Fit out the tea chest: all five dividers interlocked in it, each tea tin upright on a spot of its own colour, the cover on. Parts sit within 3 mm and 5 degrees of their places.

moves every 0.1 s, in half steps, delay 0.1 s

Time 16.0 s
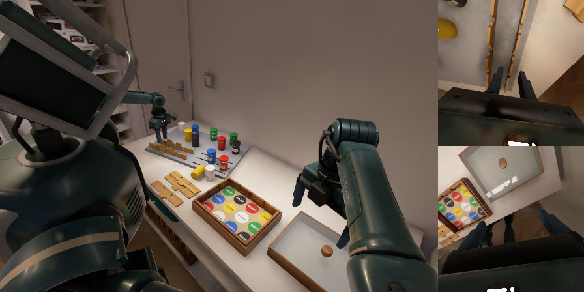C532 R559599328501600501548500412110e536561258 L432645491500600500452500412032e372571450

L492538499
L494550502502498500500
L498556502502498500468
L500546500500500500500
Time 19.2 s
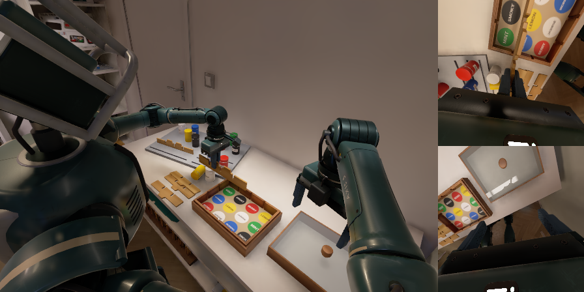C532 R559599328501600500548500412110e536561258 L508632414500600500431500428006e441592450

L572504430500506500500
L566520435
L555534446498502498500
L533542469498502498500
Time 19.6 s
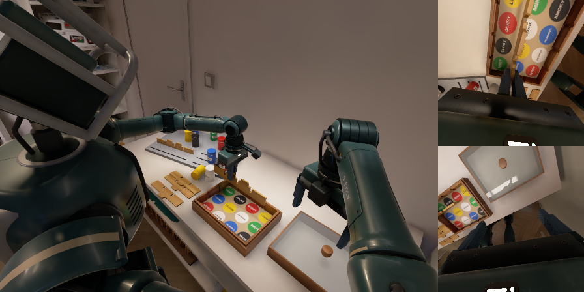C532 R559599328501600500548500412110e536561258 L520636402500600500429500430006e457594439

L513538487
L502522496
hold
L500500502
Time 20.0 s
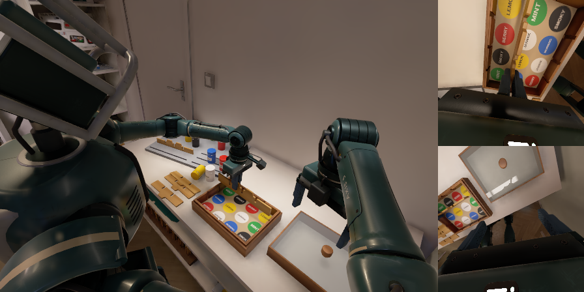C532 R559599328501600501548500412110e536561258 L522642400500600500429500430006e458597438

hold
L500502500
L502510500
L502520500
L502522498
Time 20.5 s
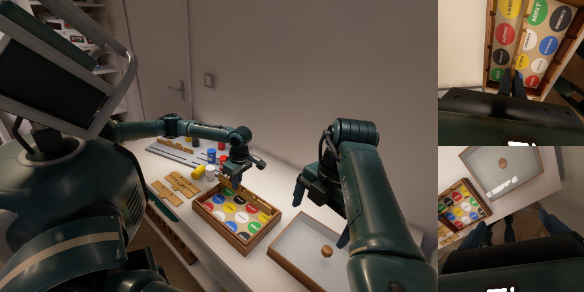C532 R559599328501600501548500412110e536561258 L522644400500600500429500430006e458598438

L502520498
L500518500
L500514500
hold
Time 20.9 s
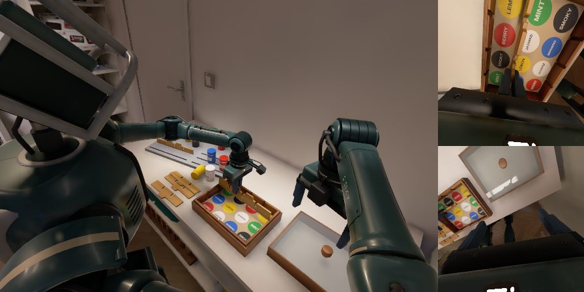C532 R559599328501600501548500412110e536561258 L522648400500600500429500430006e457600437

hold
hold
L502512500
L502526500
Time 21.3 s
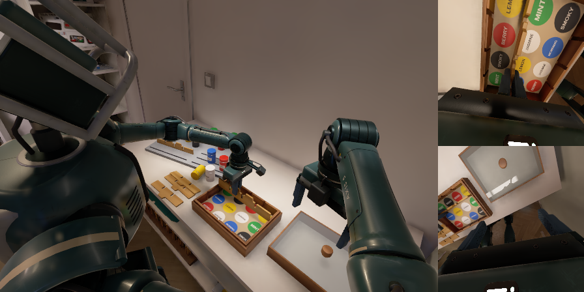C532 R559599328501600501548500412110e536561258 L522648400500600499429500430006e457600437

L500534502
L500534502
L502528502
L502520500
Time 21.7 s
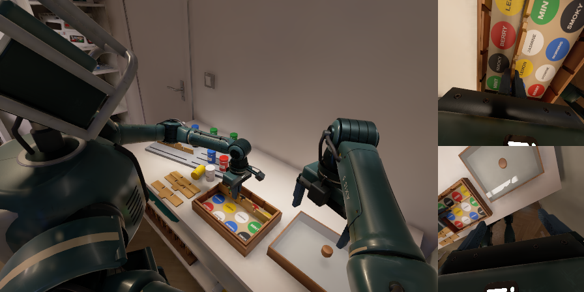C532 R559599328501600501548500412110e536561258 L522655400500600500429500430006e457603436

hold
L502504502500500500514
hold
hold
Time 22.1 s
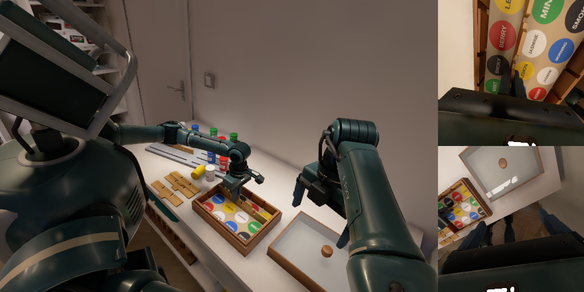C532 R559599328501600501548500412110e536561258 L522657400500600500429500430011e457604436

hold
hold
hold
hold
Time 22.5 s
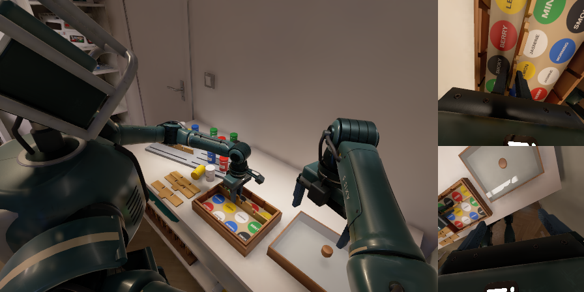C532 R559599328501600501548500412110e536561258 L522657400500600500429500430020e457604436

hold
hold
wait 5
L500476500
L498452500
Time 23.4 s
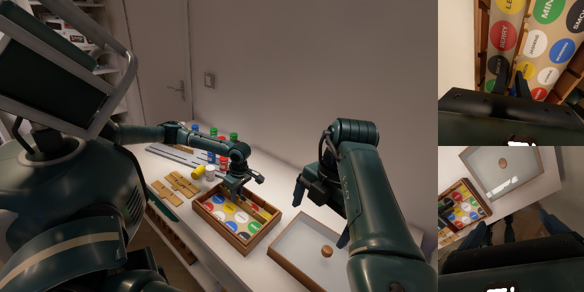C532 R559599328501600501548500412110e536561258 L522655400500600500428500430020e457603436

L493432507e499464516
L484424519500500500512
L465442541500498500500
L447470562
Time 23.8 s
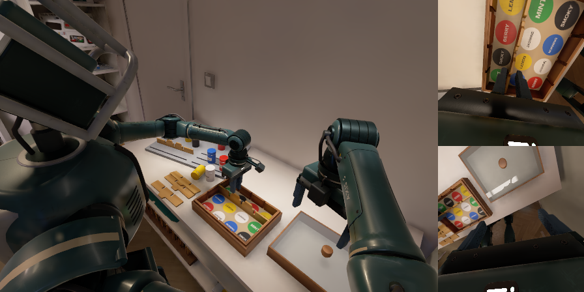C532 R559599328501600501548500412110e536561258 L519641404501600500429500430029e454596441

L437490577500496500500
L433498583500494500500
L431502583500494502500
L431502583500492502500
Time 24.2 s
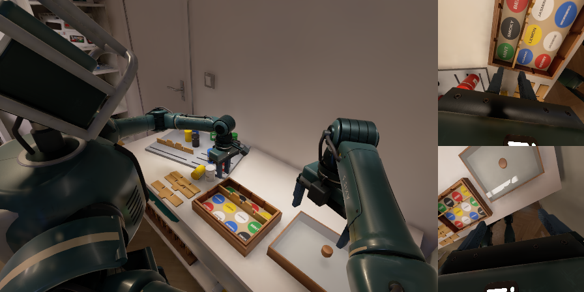C532 R559599328501600501548500412110e536561258 L504639422501600500432500427032e435595452

L431502583500492500500
L433500583500492500500e414480523
L431500585500492502500
L431500583500492500500
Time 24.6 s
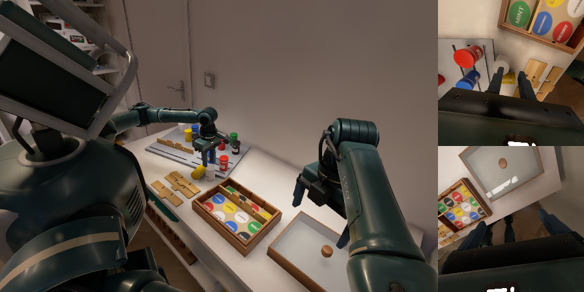C532 R559599328501600501548500412110e536561258 L489640441501600500436500423032e416592457

L431500583500492500500
L433500585500490500500
L433500585500490502500
L431502583500492502500
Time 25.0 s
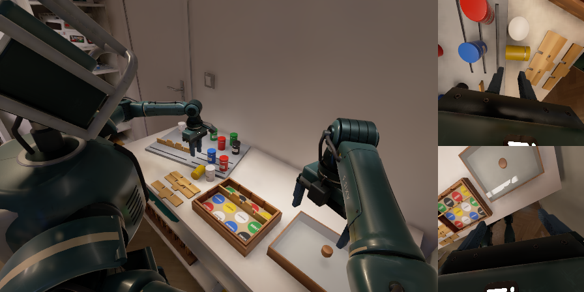C532 R559599328501600501548500412110e536561258 L474640460500600500442500419032e399588457

L433500583500492500500
L431500585500492500500
L433500583500492500500
L433500583502490500500
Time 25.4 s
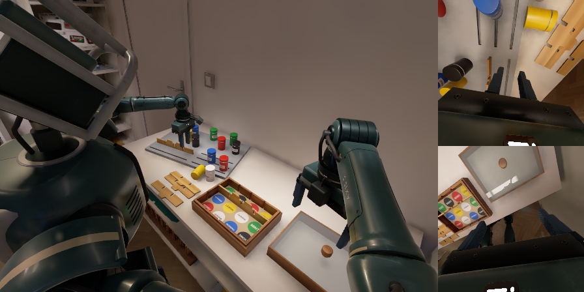C532 R559599328501600501548500412110e536561258 L458640478500600499447500415032e387584456

L433504583502492500500
L433506583500492500500
L435514579500494500500
L442524573500496500500
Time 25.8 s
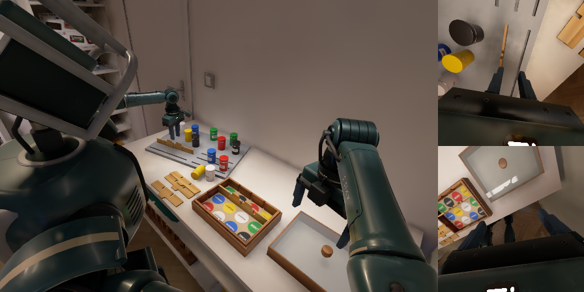C532 R559599328501600501548500412110e536561258 L444641497500600500452500412032e382582454

L458530551
L478532526
L493520509502500500500
L500506504
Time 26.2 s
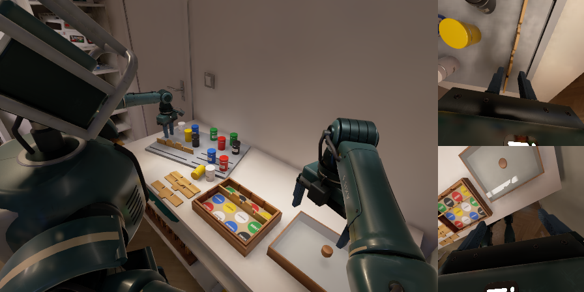C532 R559599328501600501548500412110e536561258 L437647504500600499453500412032e382583454

L500500500
hold
L500504500
L500518500
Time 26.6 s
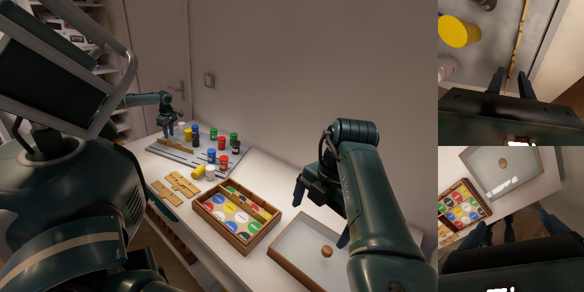C532 R559599328501600501548500412110e536561258 L437648505500600500453500412032e382583454

L500534500
L500544500
L500546500502500502468
L500536500
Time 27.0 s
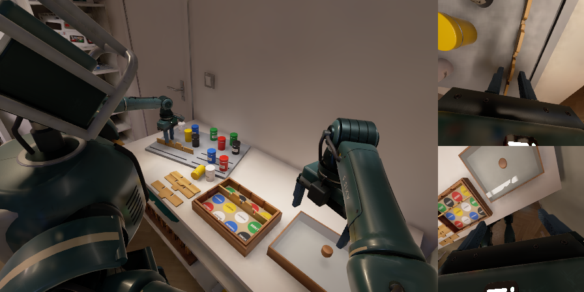C532 R559599328501600501548500412110e536561258 L437656504500600500453500412028e384585454

L500524500
L500510500
hold
L500500500
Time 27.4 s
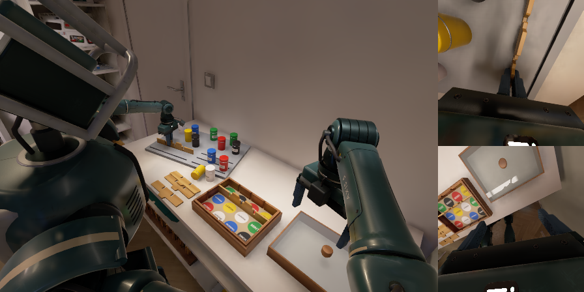C532 R559599328501600501548500412110e536561258 L437659504499600501453500412006e384586455

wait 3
L500482500
L502460494
L516444475
L530440452500502500500
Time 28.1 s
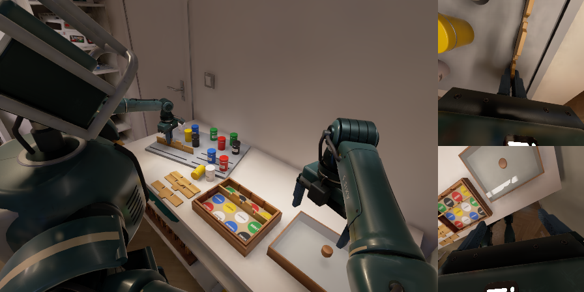C532 R559599328501600501548500412110e536561258 L439652502500600501453501412006e382584454

L544450431500504500500
L551464418498506500500
L555476412498506500500
L558482410498506500500
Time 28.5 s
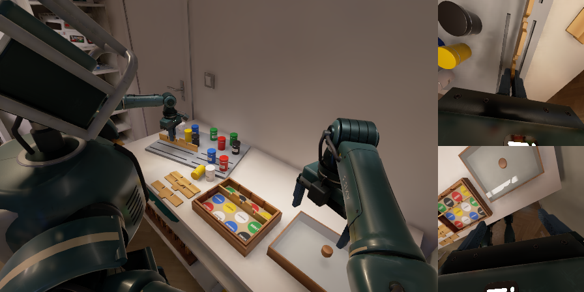C532 R559599328501600500548500412110e536561258 L450643485500600501449501414006e381582454

L560488409498508500500e525504510
L560490411500508500500
L560490411500508500500
L558492410498508500500
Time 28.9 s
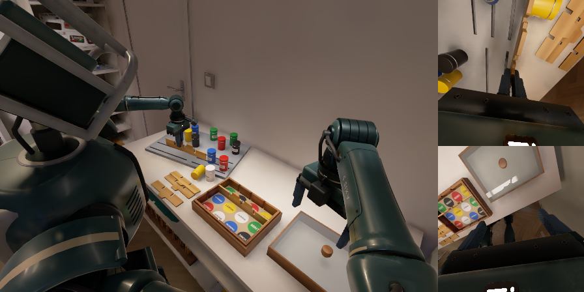C532 R559599328501600500548500412110e536561258 L461641467500600501445501416006e388584456

L558490410498508500500
L558490410500508500500
L560490411500508500500
L560492411500508500500e576516504
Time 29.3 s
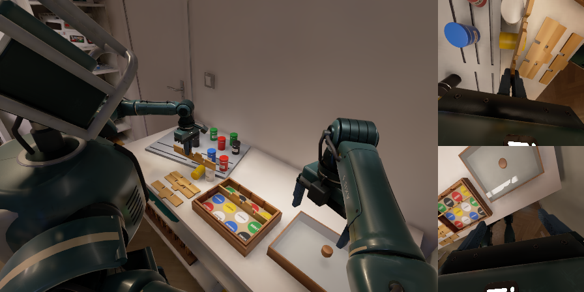C532 R559599328501600500548500412110e536561258 L476638445500600501440500420006e402589458

L560490411500508500500
L558490410500508500500
L560492411500508500500
L560492411498508500500
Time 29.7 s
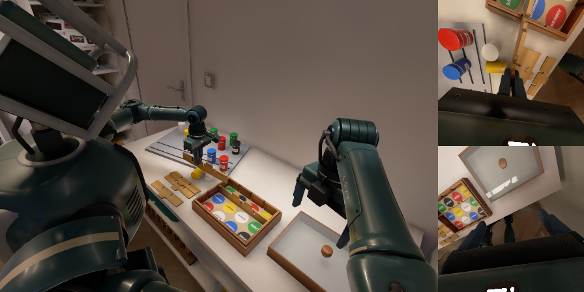C532 R559599328501600500548500412110e536561258 L489637425500600501435501424006e422593456

L560490409498508500500
L558492410500508498500
L558496410500506498500e591488463
L557504412500506500500e588480459
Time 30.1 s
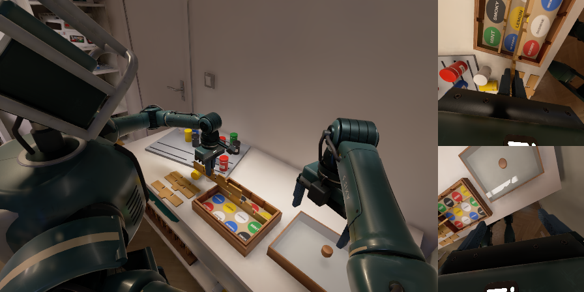C532 R559599328501600500548500412110e536561258 L502635404500600501431500428006e443594449

L555522418e578494454
L546538430498504498500e560516455
L528542456
L511540483
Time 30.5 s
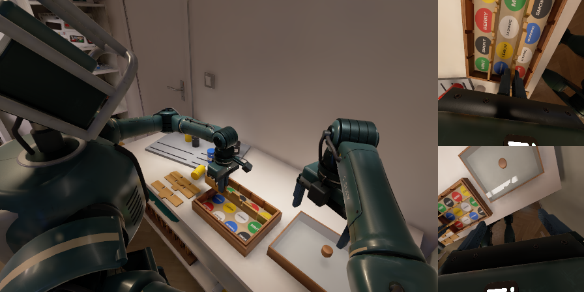C532 R559599328501600501548500412110e536561258 L511641390500600500429500430006e456595440

L502524496
L500508500500500500500
hold
hold
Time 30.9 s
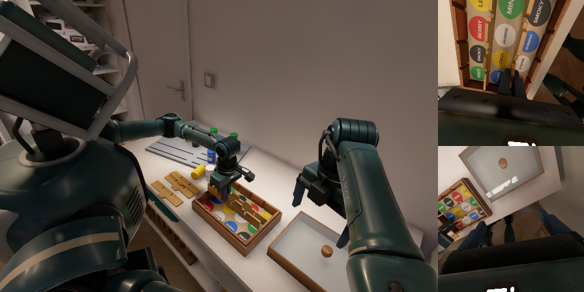C532 R559599328501600501548500412110e536561258 L512645389500600500429500430006e456597439

L498506500
L498514500
L498514500
L500510502
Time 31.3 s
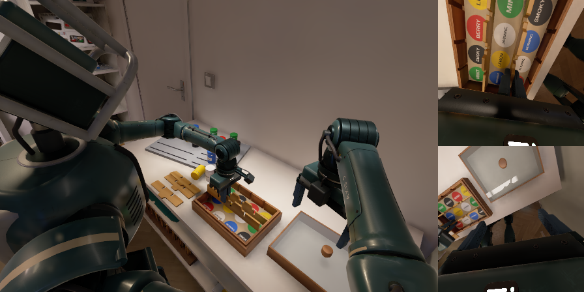C532 R559599328501600501548500412110e536561258 L511647389500600500429500430006e456598439

L500506502
hold
L502500500
hold
L502502500
L502512500
